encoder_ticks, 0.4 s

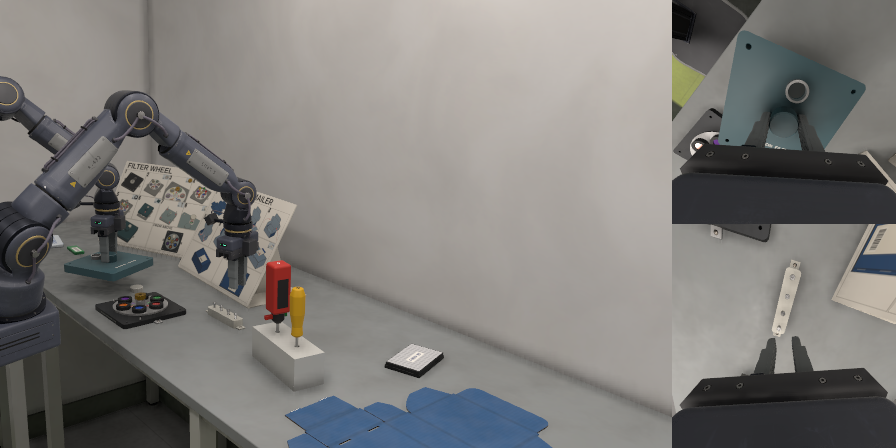R joints -2 43 -31 81 2 53 63, 526 -372 110, 0 0 -100, 100 9 0, 22. L joints -15 49 2 90 -27 50 -28, 504 76 96, 0 0 -100, 89 45 0, 39. Torso joints 587. Base. Camera -678 -1422 651, 82 52 -24, 55 -84 4
2030,2538,1698,2966,2075,2653,2766,22,1875,2603,2066,3073,1739,2619,1733,39,587,0,0,2048

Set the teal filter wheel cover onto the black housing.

2052,2541,1703,2943,2076,2664,2740,22,1863,2607,2118,3075,1703,2639,1603,29,587,0,0,2048
